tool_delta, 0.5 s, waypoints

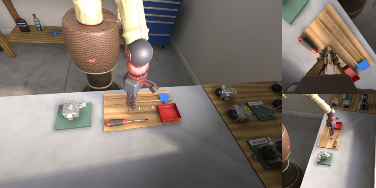R 27 513 354, 0 100 0, 49 0 87, 8. Camera 601, 10 77 63, 99 -13 0

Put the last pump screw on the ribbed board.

R501500507500500500498
